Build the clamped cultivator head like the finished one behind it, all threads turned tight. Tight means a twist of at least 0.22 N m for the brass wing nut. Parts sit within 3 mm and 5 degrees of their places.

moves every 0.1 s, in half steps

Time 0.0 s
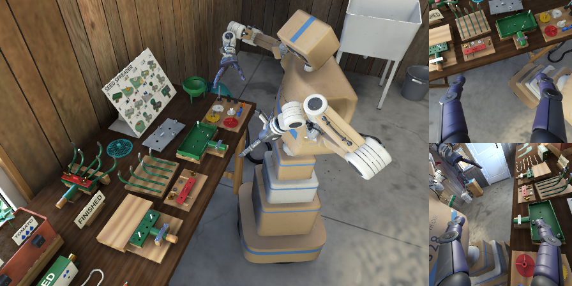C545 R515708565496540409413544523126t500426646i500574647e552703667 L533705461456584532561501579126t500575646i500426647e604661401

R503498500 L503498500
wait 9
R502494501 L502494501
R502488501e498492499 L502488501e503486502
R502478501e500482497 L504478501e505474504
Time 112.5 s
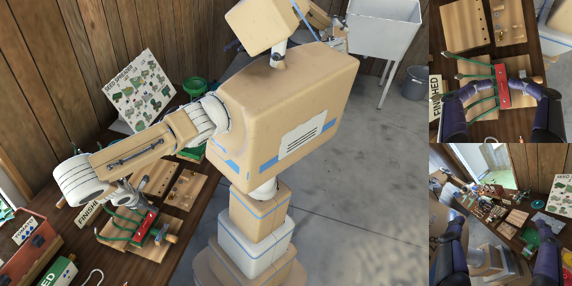C545 R516648530423540451469544584126t500426646i500574647e620645558 L435742421513593536586507450025t500521630i500479631e425633362

L520496527449518522500
L515496523457514518500
L510498520464512516500
L507498515476506510500
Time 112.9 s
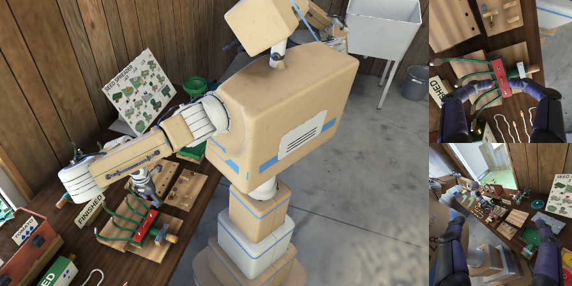C545 R516648530423540451469544584126t500426646i500574647e620645558 L438742425502600505579502439025t500521630i500479631e419649376

hold
hold
hold
L503498500500500500500
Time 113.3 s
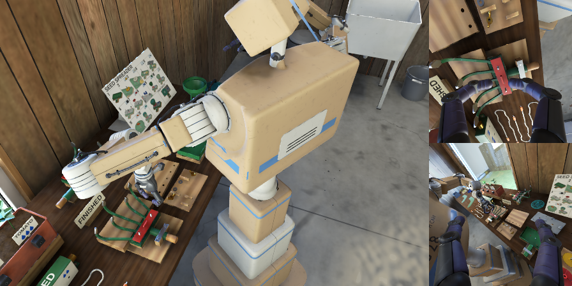C545 R516647530423540451469544584126t500426646i500574647e620644558 L438742425500600500579500438025t500521630i500479631e418652381

L503498500
B501496495
B504485482
B507470464
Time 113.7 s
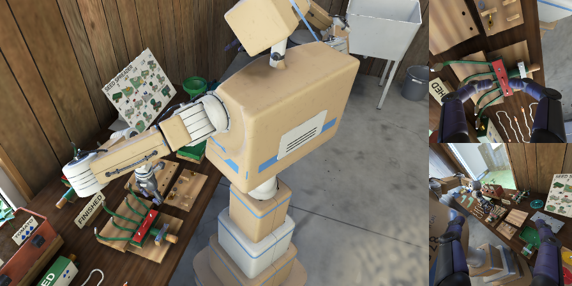C545 R518647531422541452470544585126t500426646i500574647e624645559 L438742429500600501577500437025t500521630i500479631e418652385

B509456448
B510449440
B511449439
B510454445
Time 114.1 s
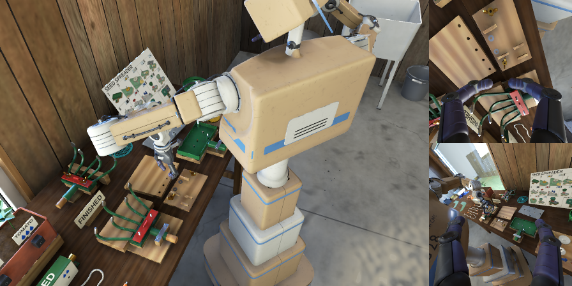C545 R549648551415540465484544588126t500426646i500574647e655644558 L452741462500600500566500425025t500521630i500479631e424652421

B507466459
B503484480
hold
hold
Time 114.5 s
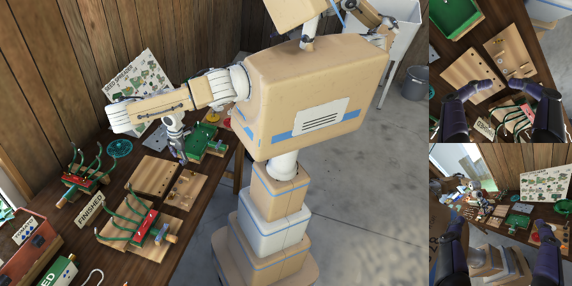C545 R562647556413540472491544590126t500426646i500574647e668644557 L460742475500600500561500420025t500521630i500479631e428651436

hold
hold
hold
hold
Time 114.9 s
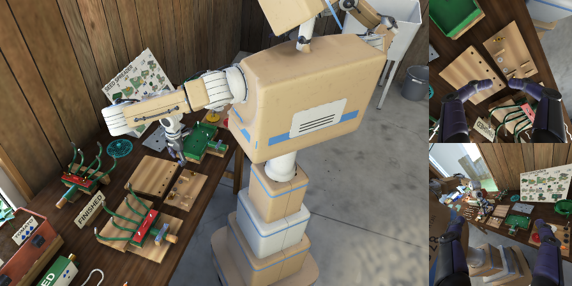C545 R561648556413540472491544589126t500426646i500574647e669645557 L459742474500600500561500420025t500521630i500479631e428652436

hold
hold
hold
hold
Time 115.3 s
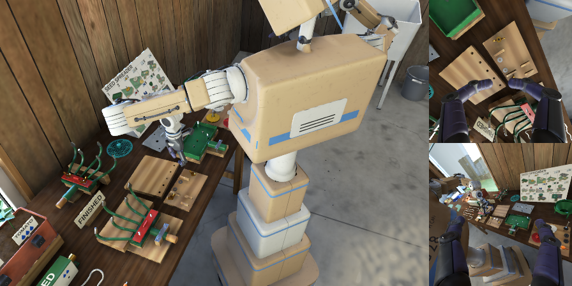C545 R561647556413540472491544589126t500426646i500574647e669645557 L459742474500600500561500420025t500521630i500479631e428652436

L503520500
L503544500
L501564498
L501574498
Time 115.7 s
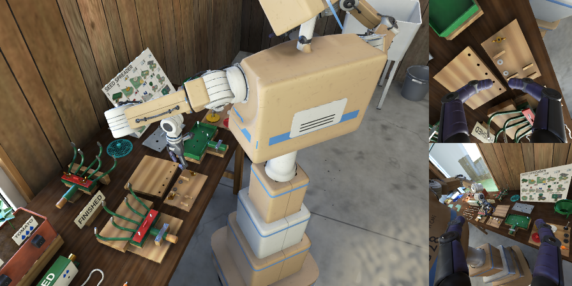C545 R561648556413540472491544589126t500426646i500574647e669645557 L459750475500600500561500421025t500521630i500479631e429656437

L500572500
L500564500
L503550500
L503538500
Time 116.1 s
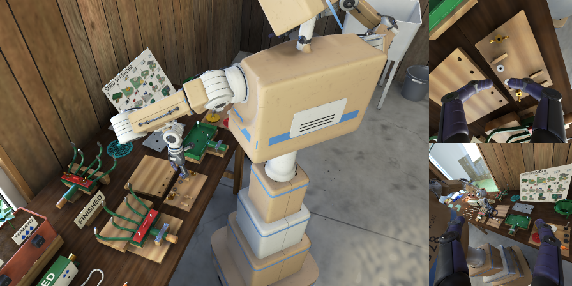C545 R561647556413540472491544589126t500426646i500574647e669644557 L459764475500600500561499420025t500521630i500479631e432663438

L501520498
L501506498
hold
hold
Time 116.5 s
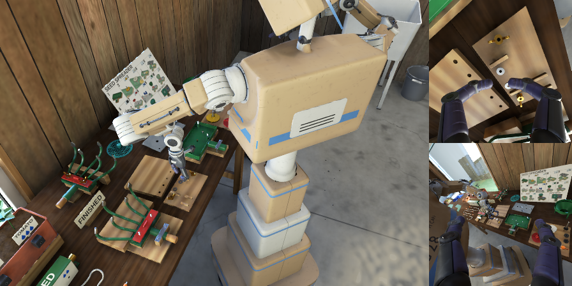C545 R561647556413540472491544589126t500426646i500574647e669645557 L459767475500600500561500420025t500521630i500479631e433665438

L503516500
L503534500500500503500
L503542500
L501540498
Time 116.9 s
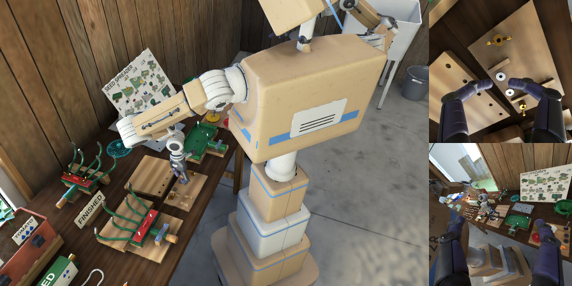C545 R561648556413540472491544589126t500426646i500574647e669645557 L459774475499600500561500421025t500521630i500479631e434668439

L501530498
L501520498
L501510498
hold
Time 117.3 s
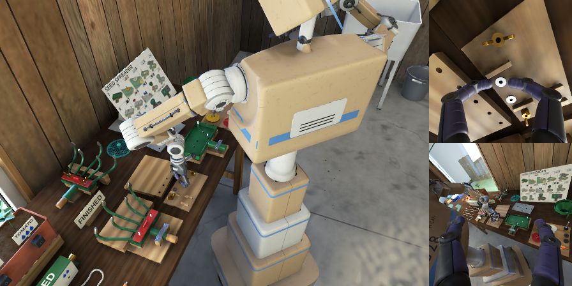C545 R561647556413540472491544589126t500426646i500574647e669645557 L459778475499600500561500421025t500521630i500479631e436671440

hold
Lt500494500i500505500
hold
Li500505500
Lt500497500i500505500
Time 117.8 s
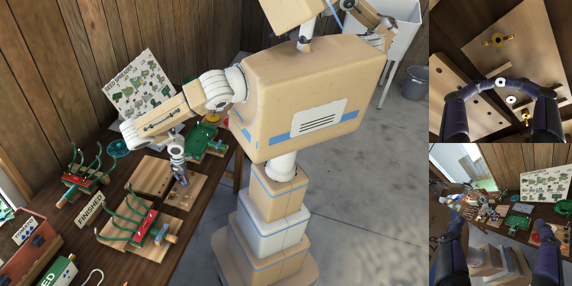C545 R561648556413540472491544589126t500426646i500574647e669645557 L459778475499600500561501420015t500515630i500484631e436671440

Lt500498500i500505500
Lt500501500i500502500
Lt500501499i500503498
L501500498t500499498i500505497
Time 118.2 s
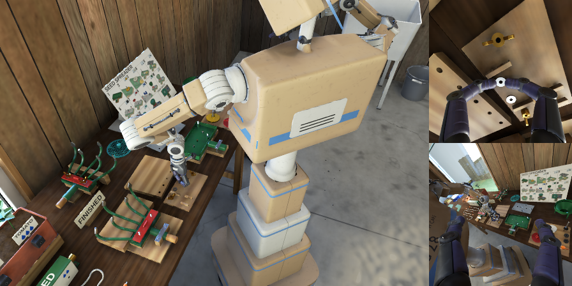C545 R561648556413540472491544589126t500426646i500574647e669645557 L459778475499600500561501421012t500515630i500486631e436671440

hold
Lt500496498
Li500505498
hold
L501500498
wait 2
